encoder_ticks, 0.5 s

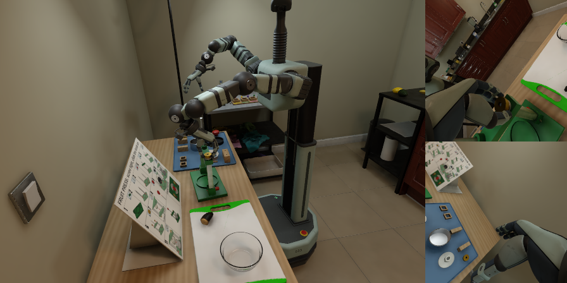R joints 157 59 44 127 54 -3 -32, 464 -234 1157, 6 10 -99, 98 17 8, 81, tips 13 -10 103, 18 89 104, 3 90 105, -11 90 102. L joints 109 13 -8 39 -45 -108 -160, 531 339 1047, 0 1 -100, 98 -20 0, 25, tips 16 -18 105, 23 -56 106, 5 -55 105, -9 -36 47. Torso joints 796. Base. Camera 695 1168 1529, -20 -87 -45, -96 25 -7
3837,2716,2546,3488,2665,2018,1679,81,13,-10,103,18,89,104,3,90,105,-11,90,102,3290,2196,1954,2490,1533,818,229,25,16,-18,105,23,-56,106,5,-55,105,-9,-36,47,796,0,0,2048

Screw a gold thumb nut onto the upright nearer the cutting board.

3837,2716,2546,3488,2665,2018,1679,81,13,-10,103,18,89,104,3,90,105,-11,90,102,3289,2195,1952,2490,1531,819,229,44,13,-10,105,20,-67,106,6,-69,105,-9,-35,51,796,0,0,2048
